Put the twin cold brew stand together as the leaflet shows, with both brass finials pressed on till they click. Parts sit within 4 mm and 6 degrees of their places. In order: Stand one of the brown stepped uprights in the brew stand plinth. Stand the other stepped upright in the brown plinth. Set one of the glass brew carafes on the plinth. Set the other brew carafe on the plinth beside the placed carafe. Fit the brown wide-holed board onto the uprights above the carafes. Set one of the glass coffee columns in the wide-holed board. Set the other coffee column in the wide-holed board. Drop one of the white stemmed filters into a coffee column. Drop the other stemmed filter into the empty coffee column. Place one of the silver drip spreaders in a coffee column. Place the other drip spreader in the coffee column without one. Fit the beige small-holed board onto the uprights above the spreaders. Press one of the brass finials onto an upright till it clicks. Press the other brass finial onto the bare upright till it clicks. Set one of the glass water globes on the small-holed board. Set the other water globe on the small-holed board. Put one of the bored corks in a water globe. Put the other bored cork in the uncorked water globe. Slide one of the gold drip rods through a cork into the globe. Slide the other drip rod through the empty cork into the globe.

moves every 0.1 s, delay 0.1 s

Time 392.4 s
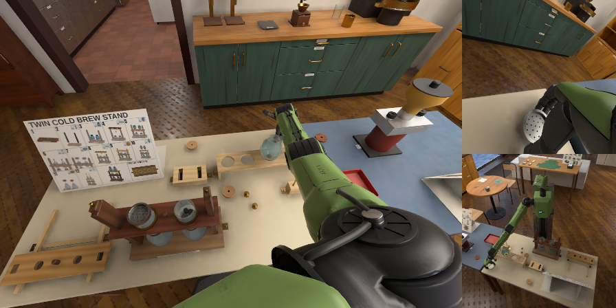C552 R562666407491599489562514577059t515507625i524581625m506581625r490540566e550596321 E475552

Rt500504500i500495500m500495500
Rt500499500i500495500m500495500
Rt500502500i500499500m500499500
Rt501508499i499498499m500498499r500500498
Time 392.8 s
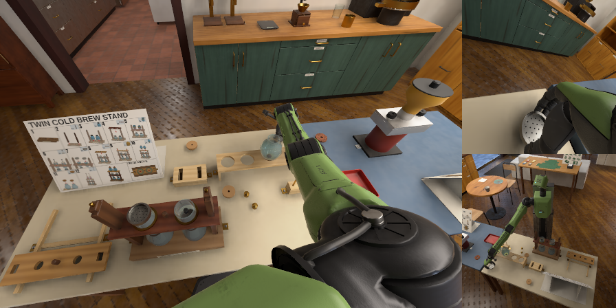C552 R562666407491599489562514577054t515507625i524576626m506576626r490540566e550596321 E475552

Rt501515499i499496499m500497499r500500497
Ri499494499m500495498
Rt500514499i499491499m500492498r500500497
Rr500500497
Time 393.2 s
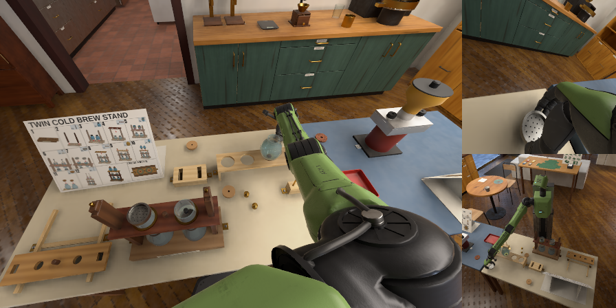C552 R562666407491599489562514577052t515510624i524577625m506577625r490540563e550596321 E475552

hold
Rt501514499r500500497
R500496500500501500500
R500490500500503500500
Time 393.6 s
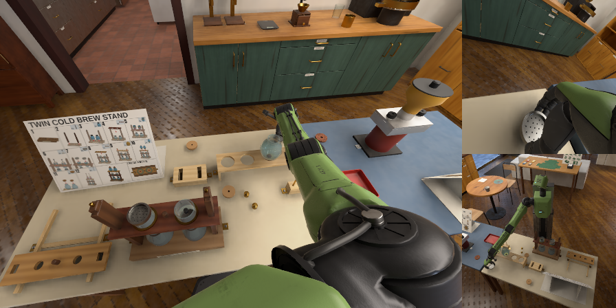C552 R562666407491599489563514577052t515510624i523576625m506576625r490541559e550596321 E475552

R494483501500502500500i500492499r500501498
R483478502499498500500
R469474504498494501500
R457471504498490501500r500501498
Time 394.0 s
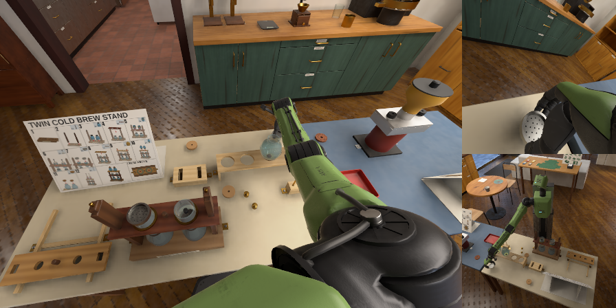C552 R556657407491599487561515578051t515510624i524576625m506576625r490541557e549597320 E475552

R450469504499487501500
R449469501499486501500
R449468499499485501500
R450467497499485501500
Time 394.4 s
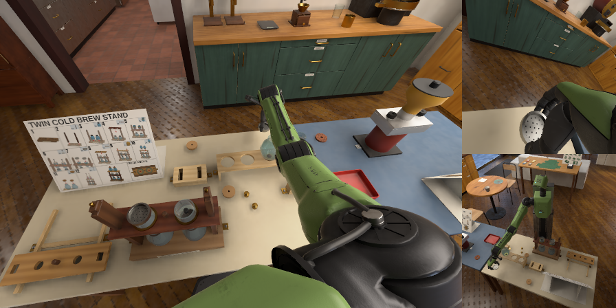C552 R535644408493599485544517588051t515510624i524576625m506576625r490542556e542598320 E475552

R450466496499484501500
R451465494499484501500
R452464490500484501500
R453462488500484501500
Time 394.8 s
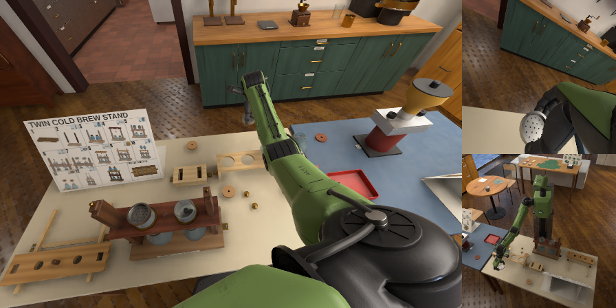C552 R513628404496598483520518596051t515510624i524576625m506576625r490542556e533597321 E475552

R455462486500483500500
R456461483501482500500
R459462481502483500500
R463464481502484500500
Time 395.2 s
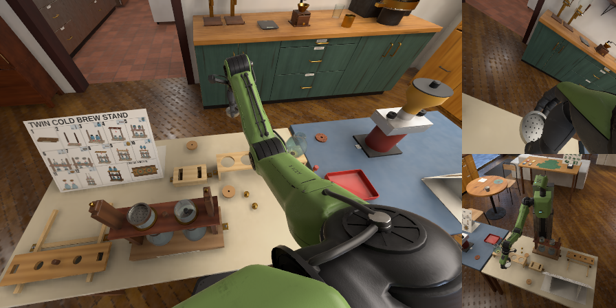C552 R498614397500599484498516599051t515510624i524576625m506576625r490542556e523596321 E475552

R470470483501487500500
R478477486501490500500
R487487491500494500500
R493494496500497500500
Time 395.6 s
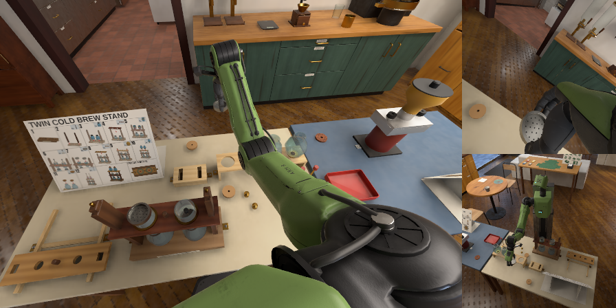C552 R488603392503599486483514597051t515510624i524576625m506576625r490542556e517594320 E475552

hold
hold
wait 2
R500500500 B499500501
B495500504
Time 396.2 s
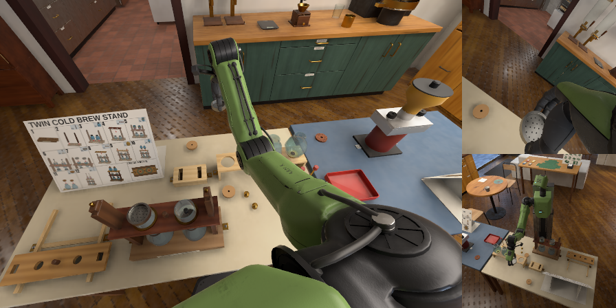C552 R488603392503599486482514597051t515510624i524576625m506576625r490542556e517594320 E475552

B486500511
B475500519
B464499527
R500497497 B455499533
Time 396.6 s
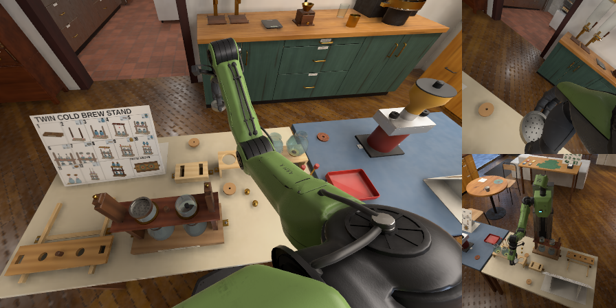C552 R488604391503599486482514597051t515510624i524576625m506576625r490542556e517594318 E475552

B447498538
R500499499 B440498543
B435497548
B432497550
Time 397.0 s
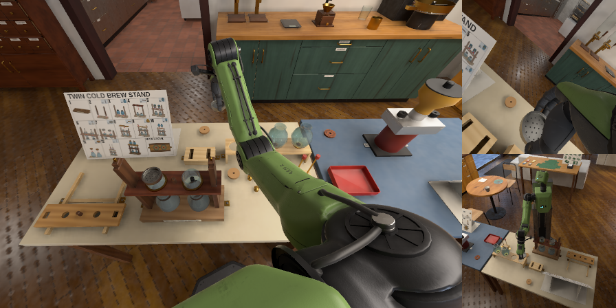C552 R488604391502599486482514597051t515510624i524576625m506576625r490542556e516594317 E475552

R500499499 B430497550
B430497550
Rt502514499i498492499r500501500 B432497550
B435497547
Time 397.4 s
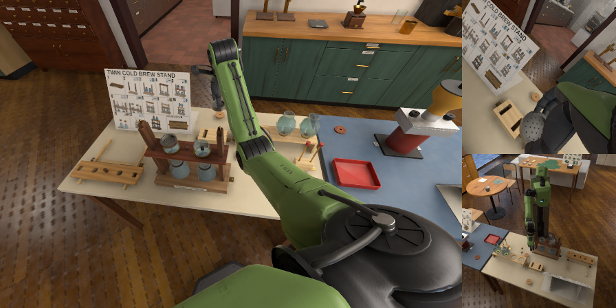C552 R488603392502599486482514597051t515510624i524576625m506576625r490542556e516594318 E475552

B440497542
B447498538
B456498531
R500501502 B465499525
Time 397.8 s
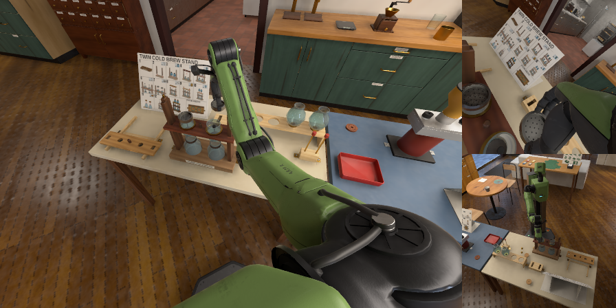C552 R488603392502599486482514597051t516510624i523576625m506576625r490543556e516594319 E475552

B475499518
R500501501 B485499510
R500501501
hold
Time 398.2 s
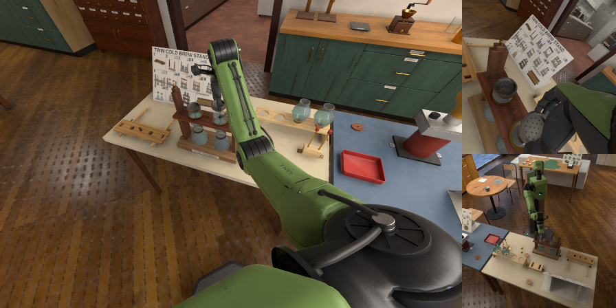C552 R488603392502599486482514597051t516510624i523576625m506576625r490543556e517594321 E475552

hold
hold
Rt500514499
hold
